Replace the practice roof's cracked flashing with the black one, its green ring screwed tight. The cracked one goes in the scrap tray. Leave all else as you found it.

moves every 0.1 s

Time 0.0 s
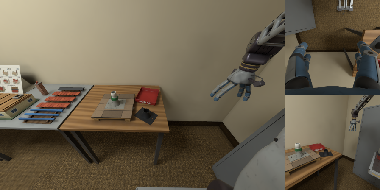C537 R616576344500600500400500502126t518426647i518574647m482574647r482426647e570476271

hold
B505500500
B518500500
B533500500
B542499500
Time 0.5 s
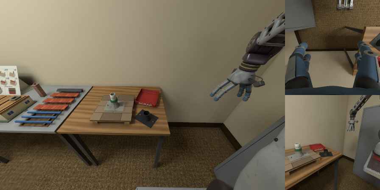C536 R614578348500600500400500501126t518426647i518574647m482574647r482426647e568478273

B538499501
B524500500
hold
hold
hold
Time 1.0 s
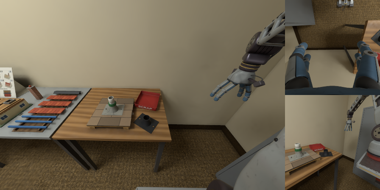C537 R614577350500600500400500501126t518426647i518574647m482574647r482426647e568477277

hold
hold
hold
R496500501500502500500t500502500i500499500m500499500r500501500
R489500502500505500500t500505500i500495500m500495500r500505500
R473500506500511500500t500508500i500492500m500492500r500508500
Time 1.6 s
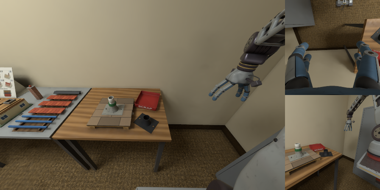C537 R611577351500600500400500506125t518430647i518570647m482570647r482430647e567476277

R456500510500518500500t500510500i500490500m500490500r500510500
R441500513500524500500t500510500i500490500m500490500r500510500
R433500514500528500500t500508500i500489500m500489500r500511500
R430500515500529500500t500506500i500489500m500489500r500511500
R430499515501530501500t500505500i500489500m500489500r500511500
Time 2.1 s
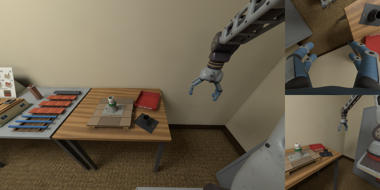C537 R579577358501600500413501549095t518443647i518554647m482554647r482446647e557474276

R429500515501530501500t500505500i500489500m500489500r500511500
R429500515500530501500t500507500i500489500m500489500r500511500
R429500516500530501500t500508500i500489500m500489500r500511500
R430500516500530501500t500509500i500496500m500496500r500504500
R429500516500530501500t500508500i500496500m500496500r500505500
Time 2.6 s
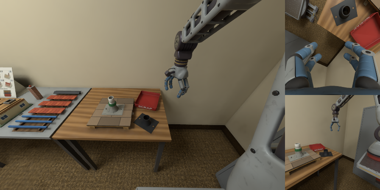C537 R542577366501600500451501587070t518455647i518541647m482541647r482459647e547475279

R429500516501530501500t500508500i500497500m500497500
R429500516501530501500t500500499i500493499m500493499r500507499
R430500516500530501500t500512498i500476495m500476495r500523495
R430501516500530501500t500502500i500500499m500500499r500500499
R429501515501530501500t500502501i500506501m500506501r500494501
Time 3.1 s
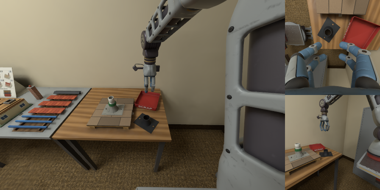C537 R505577373501600500502500600049t518464646i518529645m482529645r482471645e534480289

R429500515501530501500t500498501i500512502m500512502
R429500516500530501500
R430501516500531501500
R430504515500530501500
R430512515500530501500
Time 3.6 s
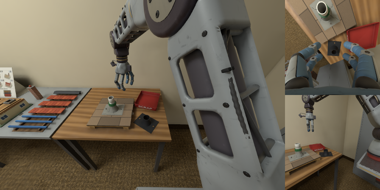C537 R468578381500600500553500585059t518463647i518537647m482537647r482462647e517491301

R431522515500529500500
R438528513501527500500
R448529511501523501500
R466525508501515501500
R482520504500508501500
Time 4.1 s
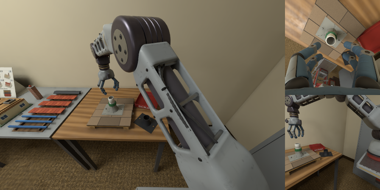C537 R442591386501600500581500558059t518463647i518537647m482537647r482462647e498510312

R494511501
R498505501
hold
hold
hold
R500504500500505500500
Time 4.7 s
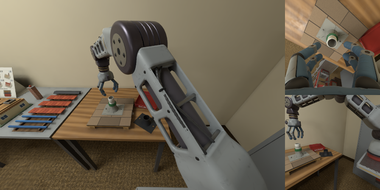C537 R441593387500600500582500557059t518463647i518537647m482537647r482462647e497511313

R499508500500512500500
R498518501500524500500
R498526501500535500500
R499533500500541500500
R500533499500542500500
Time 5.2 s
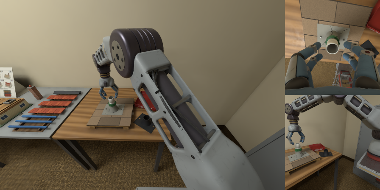C537 R441605387500600500600500506059t518463647i518537647m482537647r482462647e496515315

R500534500500543500500
R500533500500542500500t500502500i500498500m500498500r500502500
R500527500501537500500t500506500i500495500m500495500r500505500
R500521500501530500500t500509500i500491500m500491500r500509500
R500513500500519500500t500511500i500489500m500489500r500511500
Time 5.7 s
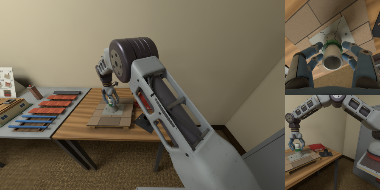C537 R441619387500600500584500445046t518469647i518532647m482532647r482468647e494520318

R500507500500510500500t500506500i500490500m500490500r500511500
R500503500500504500500t500502500i500499500m500499500r500501500
Rt500514495i500481494m500481494r500518494
Rt500527489i500464484m500464484r500536484
Rt500534484i500453475m500453475r500547475
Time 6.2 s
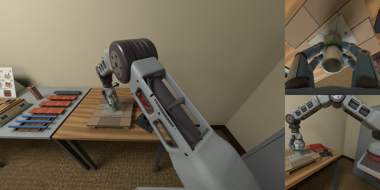C537 R441620387500600500580500440040t519473646i518529646m482528646r482472646e493520318

R500501500500498500500r500545476
R500500500500488500500
R500500500500474500500m500455477
R499500500500457500500
R499500500500445500500
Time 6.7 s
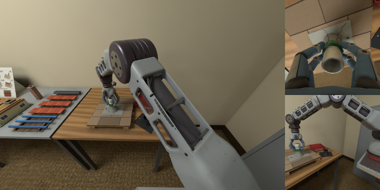C537 R441620387500600500598500480038t520475646i518528646m482528646r482473646e493521318

R499500500500439500500
R499500500500438500500
R499500499500438500500
R499500499500439500500
R499500499500439500500
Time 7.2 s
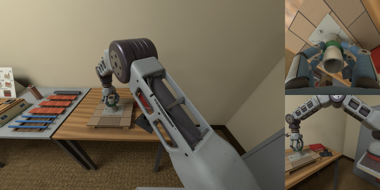C537 R440620387500600500563500578038t520475646i518528646m482528646r482473646e493520318

R499500499500438500500
R500500499500438500500
R500500499500439500500
R500500499500439500500
R500500499500438499500
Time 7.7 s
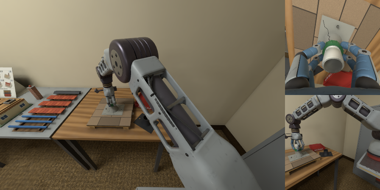C537 R441620387500600500459500591038t520475646i518528646m482528646r482473646e493520318

R500500499500438499500
R500500499500439500500
R500500499499439500500
R500500499500438499500
R500500499500438499500
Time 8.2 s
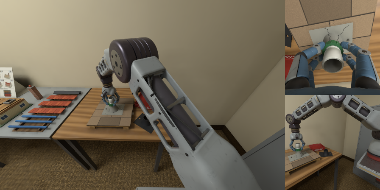C537 R441620387500600500400500505038t520475646i518528646m482528646r482473646e493520318

R500500499500439500500
R500500500500439500500
R500500500500439500500
R500500500500438499500
R500500500500438499500
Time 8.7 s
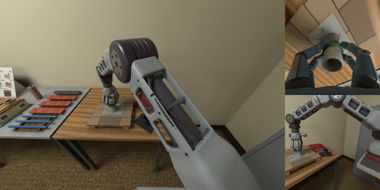C537 R441620387500600500450500414038t520475646i518528646m482528646r482473646e493520318

R500500500500439500500
R500500500500441500500t499524491i501463485m501464485r501535485
R500500500500451500500t500508498i500486497m500487497r500513497
R500500500500464500500t500499500i500500501m500500501r500500501
R500500501500480500500i500501500m500501500r500499500
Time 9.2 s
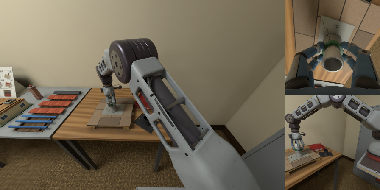C537 R441619387500600500532500405042t520472646i518530647m482529647r482471647e493520318

hold
Rt500500499i500500499m500500499r500500499
R500501500501502500500t500498500i500501500m500501500r500498500
R500501500501512500500t499492500i500506500m500506500r500494500
R501500500500525500500t499491500i500507500m500507500r500493500
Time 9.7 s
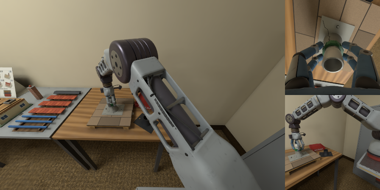C537 R441620387500600500523500403051t519468646i518534646m482533646r482467646e493520318

R501500500500541500500t499494500i500505500m500505500r500495500
R500500499500554500500i500501500m500501500
R499500499500560500500t500500501
R500500499500561500500
R500500500500561500500
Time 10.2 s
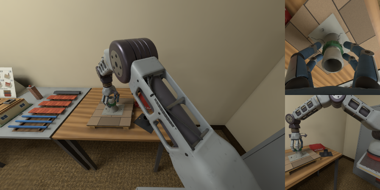C537 R441620387500600500432500426057t519464647i518537646m482536646r482464646e493520318

R500500500500561501500
R500500500500561501500
R500499499500562500500
R499500499500562500500
R499500500500561500500
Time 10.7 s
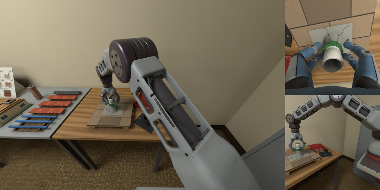C537 R441620387500600500404500527057t519464647i518537646m482536646r482464646e493520318

R500500500500561500500
R500500500500561500500
R500500500500561500500
R499500500500561500500
R500500500500562500500
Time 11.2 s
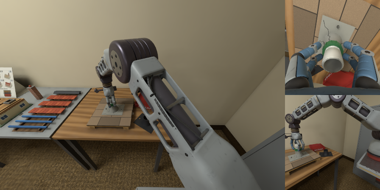C537 R441620387500600500479500598057t519464647i518537646m482536646r482464646e493520318

R500500500500562500500
R500500501501561500500
R500500501501561500500
R500500500500561500500
R500500500500561501500
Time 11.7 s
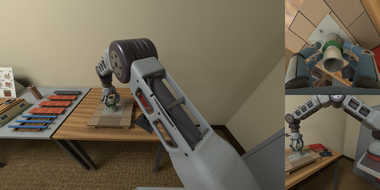C537 R441620387500600500578500563057t519464647i518537646m482536646r482464646e493520318

R500500500500561500500
R500500500500562500500
R500501500500562500500
R500500500501559500500t500502500i500499500m500499500r500501500
R500500500500549500500t500505500i500495500m500495500r500505500
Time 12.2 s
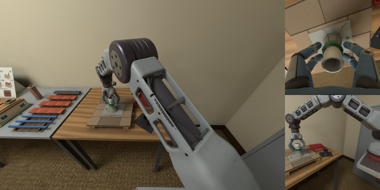C537 R441620387500600500593500462056t519465647i518536646m482536646r482464646e493520318

R500500500500536500500t500508500i500492500m500492500r500508500
R500500500500520500500t500510500i500489500m500489500r500511500
Rt500504499i500495499m500495499r500505499
Rt500515495i500479494m500478494r500521494
Rt500527489i500462484m500462484r500537484
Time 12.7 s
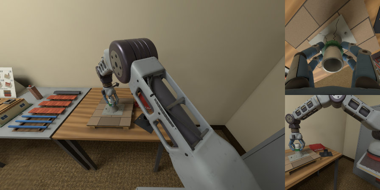C537 R441620387500600500580500441041t519472646i518529646m482529646r482471646e493520318

R500499500500498500500t500533485i500455477m500455477r500545477
R500499500500488500500
R500499500500475500500r500543478
R500498500500458500500t498530487m500457478
R500498500500446500500
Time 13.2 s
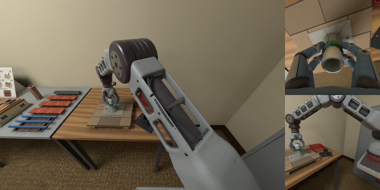C537 R441620387500600500598500481039t520474645i518528646m482527646r482473645e493520318

R500498500500440500500
R500498500500439500500
R500498500500439500500
R499498500500438500500
R499498500500438500500
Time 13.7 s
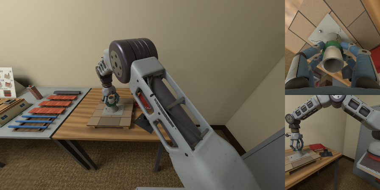C537 R441620387500600500562500578039t520474645i518528646m482527646r482473645e493520318

R500498500500439500500
R500498500500439500500
R500498500500438500500
R500498500500438500500
R500498500500439500500
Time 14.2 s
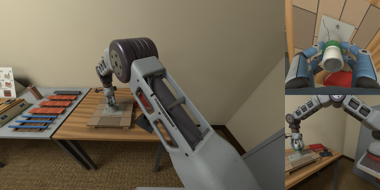C537 R441620387500600500459500591039t520474645i518528646m482527646r482473645e493520318

R500498500500439500500
R500498500500439500500
R500498500500438499500
R500498500500438499500
R500498500500439500500
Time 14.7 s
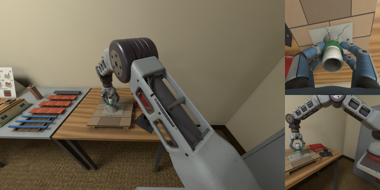C537 R441619387500600500400500505039t520474645i518528645m482527646r482473645e493520318

R500498500500439500500
R500498500500438500500
R500498500500438499500
R500498500500439499500
R500498500500439500500
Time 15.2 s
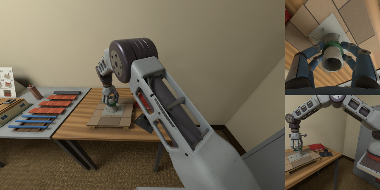C537 R441619387500600500449500414039t520474645i518528645m482527646r482473645e493520318

R500498500500439500500
R500498500500440500500t499523492i501466486m501466486r501534486
R500499500500450500500t500508498i500487497m500487497r500512497
R500499500500464500500t500499500i500500501m500500501r500500501
R500499500501480500500i500501500m500501500r500499500
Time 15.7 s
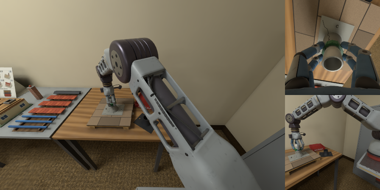C537 R441619387500600500532500405043t520472646i518530646m482529647r482471646e493520318

hold
Rt500500499m500500499r500500499
R500500500500502500500t500498500i500501500m500502500r500498500
R500500500500512500500t499494500i500505500m500506500r500495500
R500500500500526500500t498492501i500506500m500507500r500493500
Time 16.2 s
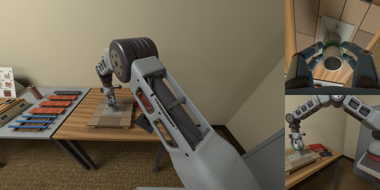C537 R441619387500600500524500403050t520468646i518533646m482533646r482467646e494520318

R500500500500542500500t499495501m500505500r500495500
R500500500500554500500i500502500m500502500r500498500
R500500500500560500500
R500500500500561500500i500499500
R500500500500561500500r500500501
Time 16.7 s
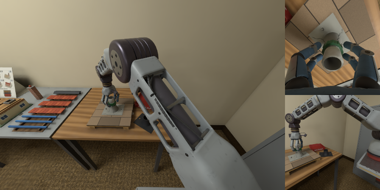C537 R441619387500600500432500426057t519464647i518536646m482536646r482464646e493520318

R500500500500561500500
R500500500500561501500
R500500499500561501500
R500500500500562500500
R500500500500562500500
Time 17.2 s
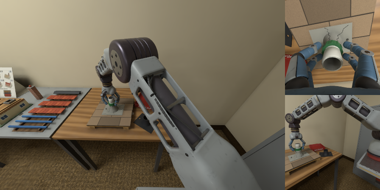C537 R441619387500600500404500527056t519464647i518536646m482536646r482464647e493520318

R500500500500561500500
R500500500500561501500
R500500500500561500500
R500500500500561500500
R500500500500561500500
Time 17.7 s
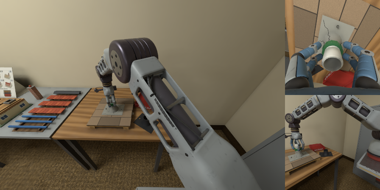C537 R441619387500600500479500598056t519464647i518536646m482536646r482464647e493520318

R500500500500562500500
R500500500500562500500
R500500500501561500500
R500500500501561500500
R500500500500561500500
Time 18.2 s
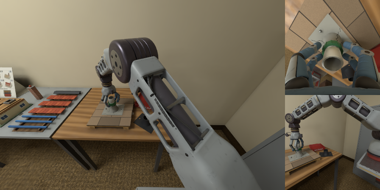C537 R441619387500600500578500563056t519464647i518536646m482536646r482464647e493520318

R500500500500561501500
R500500500500561500500
R500500500500561500500
R500501500500560500500t500502500i500499501m500499501r500502500
R500500500501550500500t500505500i500495501m500495501r500506500
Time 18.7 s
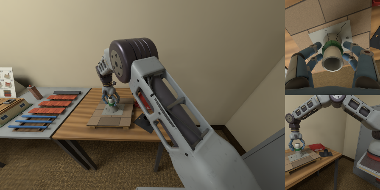C537 R441619387500600500592500462055t519465647i518536647m482536647r482465647e493520318

R500500500500536500500t500508500i500492500m500492500r500509500
R500500500500519500500t500510500i500489500m500489500r500511500
R500500500500507500500t500505500i500494500m500494500r500506500
Rt500506498i500492498m500491498r500509497
Rt500519493i500473490m500472490r500527489
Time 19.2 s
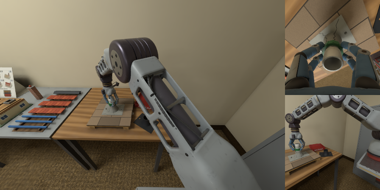C537 R441619387500600500580500441042t519471647i518529647m482530647r482471647e493520318

R500500500500498500500t500531487i500457479m500457479r500543479
R500499500500488500500t499534484i500454475m500453475r500546475
R500499500500475500500t499532485i500455476m500454476
R500498499500458500500r500545476
R500498499500446500500
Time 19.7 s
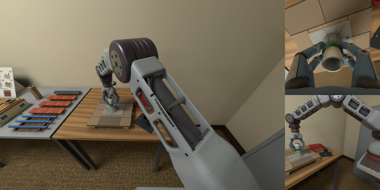C537 R441619387500600500598500481038t520474645i518527646m482528646r482473646e493520318

R500498499500440500500t498531486
R500498499500439500500
R501498499500439500500
R501498499500438500500
R501498499500438500500
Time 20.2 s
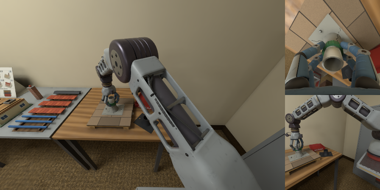C537 R441619387500600500562500578038t520474645i518527646m482528646r482473646e493520318

R501498500500439500500
R501498500500439500500
R501498500500438500500
R501498500500438500500
R501498500500439500500
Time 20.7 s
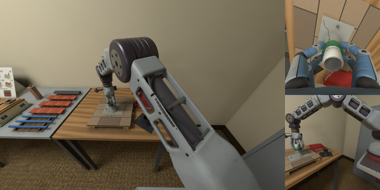C537 R441619387500600500459500591038t520474645i518527646m482528646r482473646e494520318

R501498501500439500500
R501498501500439499500
R501498501500438499500
R500498501500438500500
R500498501500439500500
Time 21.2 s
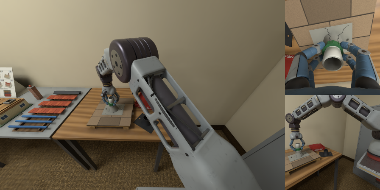C537 R441619387500600500400500505038t520474645i518527646m482528646r482473646e494520318

R500498501500439500500
R500498501500438500500
R499498501500438500500
R499498501500439500500
R499498501500439500500
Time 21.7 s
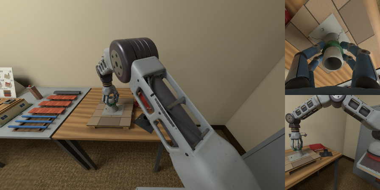C537 R441619387500600499449499414038t520474645i518527646m482529646r482473646e494520318

R499498501501439500500
R499498500501440500500t499524491i501464485m501463484r501535485
R499498500500450500500t499508498i500487497m500486497r500513497
R499498500500464500500t500499500i500500501m500500501r500500501
R499499500500481500500i500501500m500501500r500499500
